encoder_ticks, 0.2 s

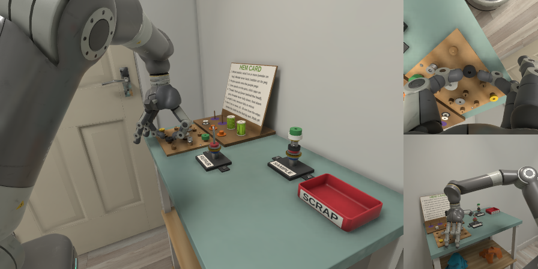R joints 20 33 78 95 -61 95 -102, 476 302 28, 0 0 -100, -72 70 0, 27, tips 0 -27 158, 30 102 173, 0 23 161, -30 103 173. Torso joints 489. Base. Camera 293 -341 300, 40 84 -38, 89 -46 -8
2272,2419,2931,3129,1355,3126,888,27,0,-27,158,30,102,173,0,23,161,-30,103,173,489,0,0,2048

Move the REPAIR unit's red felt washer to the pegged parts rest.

2272,2418,2931,3129,1355,3126,888,27,0,-27,158,30,118,162,0,24,160,-30,120,161,489,0,0,2048
